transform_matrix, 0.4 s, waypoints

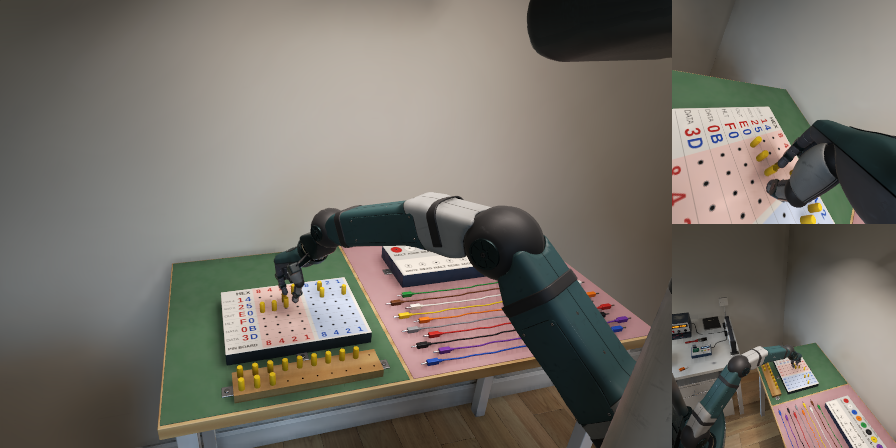R 590 464 78, 0 0 -100, 77 64 0, 11, tips 15 29 124, 15 66 125, 7 44 68. Camera -274 411 692, 89 -5 -45, -4 -100 3
matrix: -0.642 0.766 0.001 0.590 0.766 0.642 0.001 0.464 0.000 0.002 -1.000 0.078; gripper: 0.011; thumb: 0.015 0.029 0.124; index: 0.015 0.066 0.125; middle: 0.007 0.044 0.068

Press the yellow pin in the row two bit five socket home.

matrix: -0.643 0.766 -0.001 0.587 0.766 0.643 0.001 0.460 0.001 0.000 -1.000 0.061; gripper: 0.010; index: 0.015 0.065 0.126; middle: 0.007 0.044 0.072
